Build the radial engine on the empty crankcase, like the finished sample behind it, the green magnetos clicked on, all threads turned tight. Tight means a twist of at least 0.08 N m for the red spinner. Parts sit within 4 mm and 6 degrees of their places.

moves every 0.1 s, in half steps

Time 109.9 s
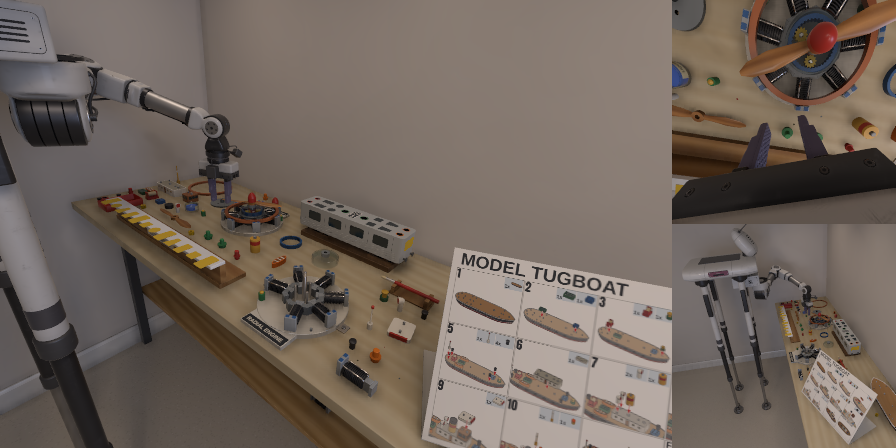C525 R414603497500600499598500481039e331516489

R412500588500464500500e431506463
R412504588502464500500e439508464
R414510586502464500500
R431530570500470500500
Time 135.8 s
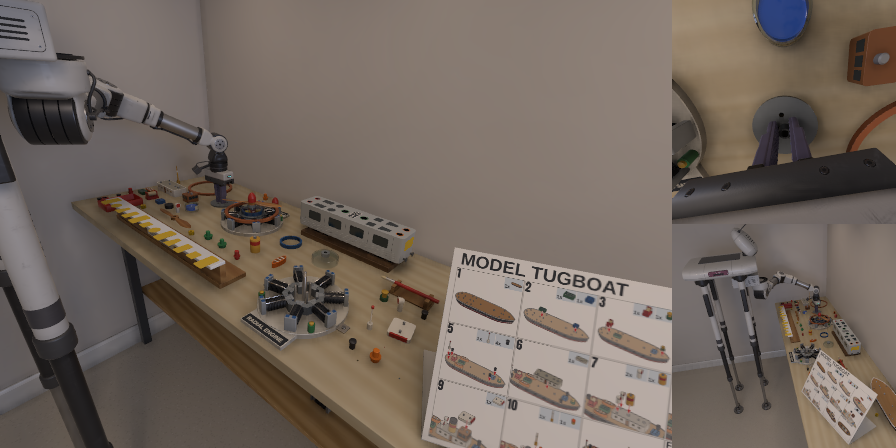C525 R397626552500600500415500553016e338530494

hold
R500490500
R500476500
R500456500
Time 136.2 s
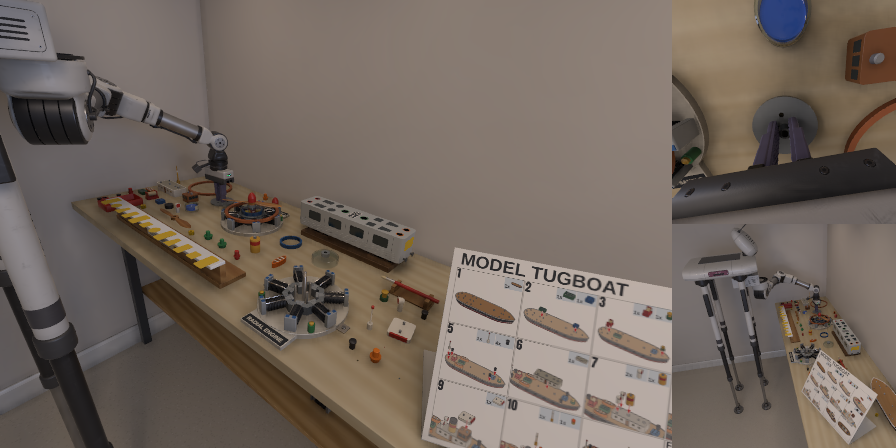C525 R397624552500600500415500553015e338528493

R498436500
R500434500
R500448500
R500472500
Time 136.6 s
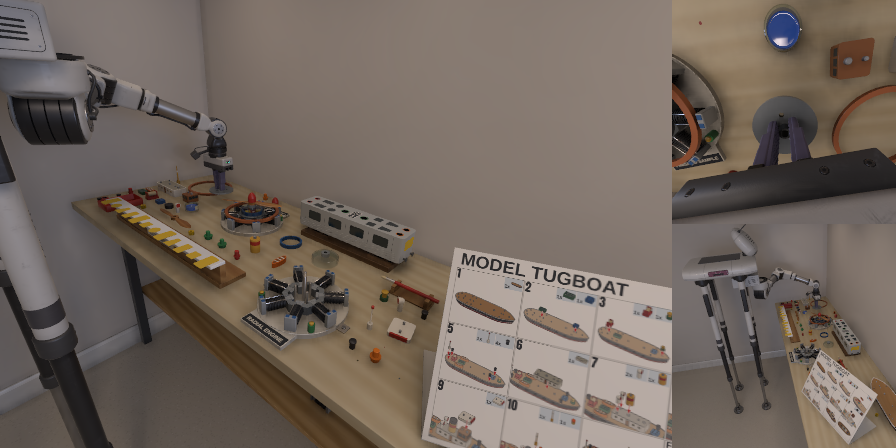C525 R397612552500600501415500553015e336521492

R500488500
hold
hold
hold
R500486498500502502500
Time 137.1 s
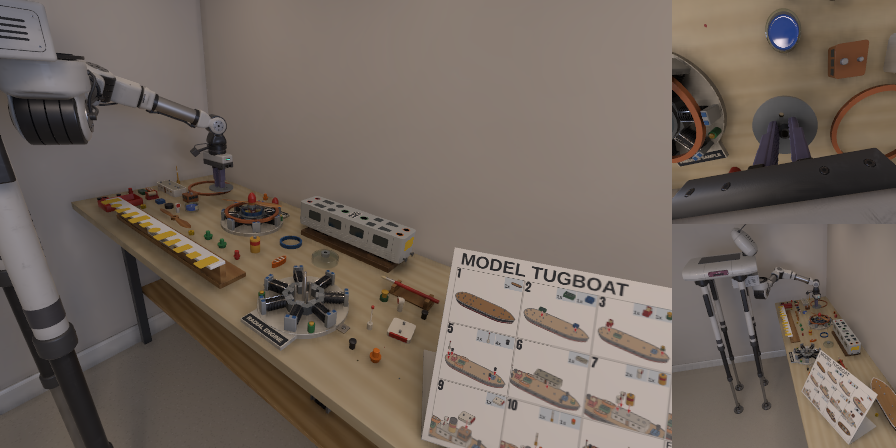C525 R397610552500600500415500553015e336520492

R501468494500504502500
R506448477500514500500
R511440453500524500500
R520450420500542500500
